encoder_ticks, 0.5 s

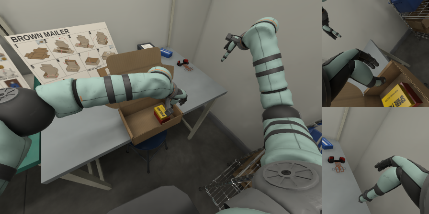R joints 40 65 14 88 65 -97 73, 590 -567 1037, 36 0 -93, 69 -68 26, 79, tips 13 -6 104, 18 85 105, 3 85 105. L joints 103 10 -77 79 87 -54 27, 447 -246 911, 15 -5 -99, -14 99 -8, 33, tips 13 -18 104, 18 -63 105, 3 -65 105. Torso joints 183. Base. Head -22 40. Camera 177 -35 1295, 57 -29 -77, -37 -93 7
2507,2792,2209,3053,2784,939,2881,79,13,-6,104,18,85,105,3,85,105,3222,2161,1170,2944,3043,1435,2353,33,13,-18,104,18,-63,105,3,-65,105,183,0,0,2048,1797,2502

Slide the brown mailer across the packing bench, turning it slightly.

2508,2791,2208,3053,2784,939,2881,79,13,-6,104,18,85,106,3,85,105,3196,2110,1126,2937,2883,1465,2430,21,14,-26,104,18,-55,104,3,-60,105,183,0,0,2048,1797,2502
